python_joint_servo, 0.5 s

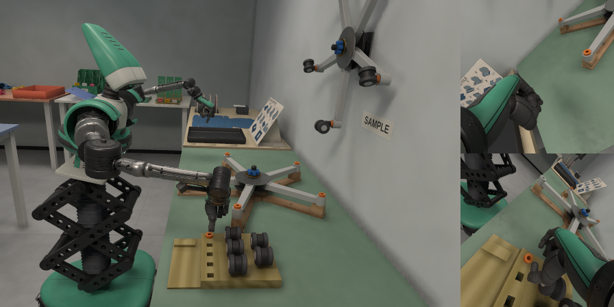R joints 94 73 -86 64 126 -92 -100, 489 -467 65, 0 0 -100, 0 100 0, 21, tips 17 22 107, 17 72 108, 6 43 74, -10 40 66, -22 39 60. L joints 88 95 -59 116 89 -69 17, 481 398 206, 0 0 -100, -99 10 0, 0, tips 21 -44 80, 18 -48 125, 6 -44 74, -10 -40 66, -22 -39 60. Torso joints 171. Base. Camera 449 -1339 590, 9 95 -31, 100 -8 6
right.servo_j([1.647, 1.272, -1.501, 1.118, 2.198, -1.601, -1.740])
right.gripper.move(0.021)
right.move_thumb(0.017, 0.022, 0.107)
right.move_index(0.017, 0.072, 0.108)
right.move_middle(0.006, 0.043, 0.074)
right.move_ring(-0.010, 0.040, 0.066)
right.move_little(-0.022, 0.039, 0.060)
left.servo_j([1.541, 1.667, -1.032, 2.019, 1.547, -1.198, 0.290])
left.gripper.move(0.000)
left.move_thumb(0.021, -0.044, 0.080)
left.move_index(0.018, -0.048, 0.125)
left.move_middle(0.006, -0.044, 0.074)
left.move_ring(-0.010, -0.040, 0.066)
left.move_little(-0.022, -0.039, 0.060)
torso.move(0.171)
base.move(0.000, 0.000, 0.000)

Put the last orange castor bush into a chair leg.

right.servo_j([1.562, 1.247, -1.506, 1.081, 2.211, -1.540, -1.811])
right.move_thumb(0.017, 0.022, 0.106)
right.move_index(0.017, 0.072, 0.107)
right.move_middle(0.006, 0.044, 0.074)
right.move_little(-0.021, 0.039, 0.060)
left.move_thumb(0.021, -0.045, 0.080)
left.move_middle(0.007, -0.044, 0.074)
left.move_ring(-0.010, -0.040, 0.067)
left.move_little(-0.022, -0.038, 0.060)
